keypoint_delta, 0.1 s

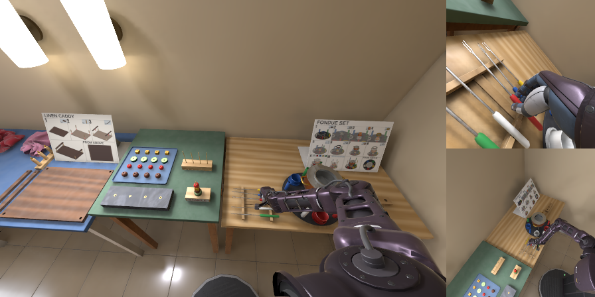R 198 777 372, 3 100 0, -6 0 100, 8, tips 13 29 105, 18 51 105, 3 49 105, -11 45 102, -23 45 92. Base. Head -17 47. Camera 821, 0 73 68, 100 0 0

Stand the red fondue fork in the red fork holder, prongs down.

R492461491538496510537497493t500506498i500497499m500498499r500499500l500500500 B500500500
